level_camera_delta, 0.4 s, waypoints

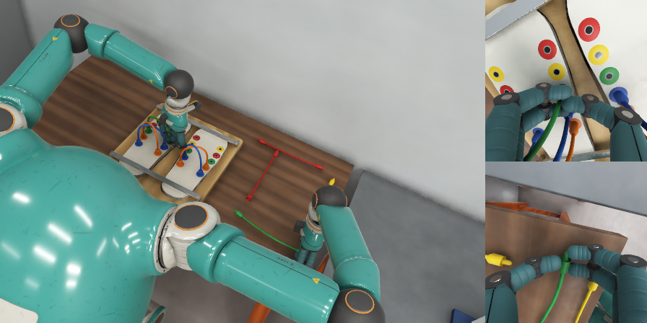R 300 962 515, 0 100 -3, -18 -3 -98, 6, tips 0 -14 129, 12 10 130, -12 9 130. L -63 933 833, -6 99 9, 60 11 -79, 0, tips 0 4 124, 12 -2 128, -12 -2 128. Base. Camera 1752, 12 76 64, 99 -15 0

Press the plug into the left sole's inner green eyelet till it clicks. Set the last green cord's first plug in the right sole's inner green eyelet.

R486409515500500500494t500506498i500496498m500494497 L497488503490500493547t500531506i500473503m500472503 B501499500
